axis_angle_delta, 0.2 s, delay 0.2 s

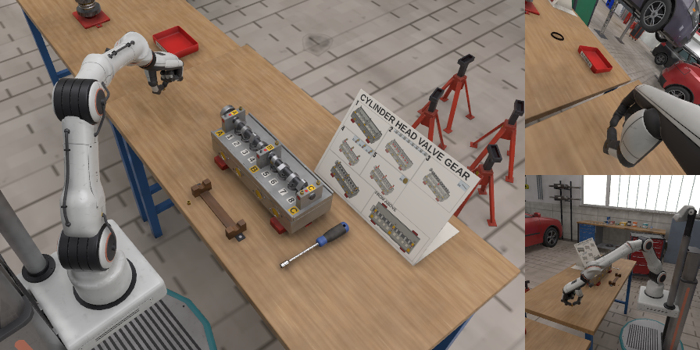R 599 494 43, 0 -1 -100, 93 37 0, 0, tips 24 53 155, 26 78 157, 9 63 91, -14 60 82, -31 58 74. Base. Camera -43 -783 1178, 43 49 -76, 75 -66 0

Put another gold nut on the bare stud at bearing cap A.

position: 0.2 -8.8 3.9; rotation: 0.04 0.01 1.00 10.3; gripper: 0.0; thumb: 0.1 0.4 -0.2; index: 0.1 -0.4 -0.2; middle: 0.0 -0.1 0.1; ring: 0.0 0.0 0.0; little: 0.1 -0.1 0.1
base: 0.0 0.0 0.0
